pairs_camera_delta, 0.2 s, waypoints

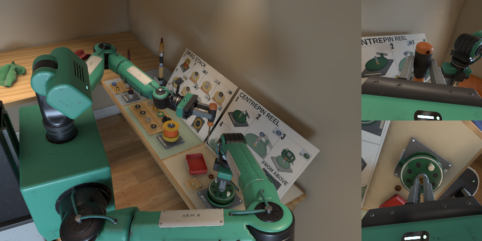R 155 236 1093, -6 77 64, -29 60 -75, 8. L 114 -30 1128, 92 29 -27, -39 56 -73, 33. Base. Camera 949, 6 -77 -63

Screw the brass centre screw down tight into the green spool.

R: position x=+0 y=+1 z=+0 rotation rx=-2.0 ry=+21.8 rz=+18.4 grip=-8 | L: position x=+0 y=+0 z=+0 grip=-10 | base forward=+0 left=+0 turn_left=+0.0
